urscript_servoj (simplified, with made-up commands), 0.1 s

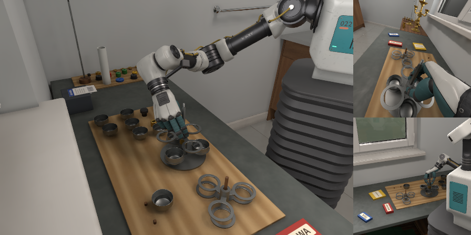R joints 21 51 94 90 -84 -23, 465 -359 884, -18 33 -93, 78 62 7, 18, tips 15 31 124, 23 63 125, 6 64 125, -10 43 56, -22 42 51. Torso joints 304. Base. Camera 1007 -39 1320, -72 -46 -52, -53 85 0
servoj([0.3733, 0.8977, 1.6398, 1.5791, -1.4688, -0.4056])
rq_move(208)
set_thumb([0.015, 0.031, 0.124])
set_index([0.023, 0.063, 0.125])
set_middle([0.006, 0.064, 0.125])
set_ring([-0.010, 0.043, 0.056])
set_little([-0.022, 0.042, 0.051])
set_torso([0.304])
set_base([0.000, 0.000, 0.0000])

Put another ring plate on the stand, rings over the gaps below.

servoj([0.3767, 0.8993, 1.6399, 1.5806, -1.4717, -0.4035])
rq_move(203)
set_thumb([0.015, 0.029, 0.124])
set_index([0.023, 0.065, 0.125])
set_middle([0.006, 0.066, 0.125])
set_ring([-0.011, 0.042, 0.057])
set_base([0.000, 0.000, 0.0001])
